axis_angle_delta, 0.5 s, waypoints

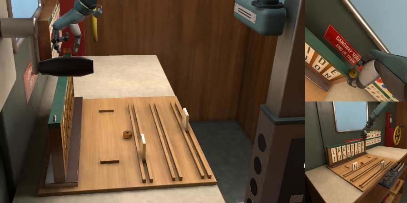R 134 762 209, 7 1 -100, 1 100 1, 22, tips 15 20 124, 15 71 125, 7 44 69. Base. Camera -1088 667 597, 89 -15 -43, -15 -99 3

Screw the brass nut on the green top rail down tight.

position: -0.4 -0.3 -0.2; rotation: 0.26 -0.71 0.65 59.7; gripper: 1.2; thumb: 0.1 0.4 0.0; index: 0.0 -1.0 0.0; middle: -0.1 0.0 0.6
base: 0.0 0.0 0.0
